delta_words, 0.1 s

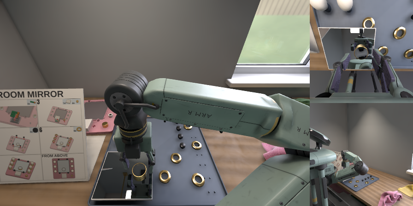R -50 363 207, 0 100 0, 100 0 1, 60. Base. Camera 444, 0 56 83, 100 0 0

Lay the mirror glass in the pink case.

R down 11 cw 1
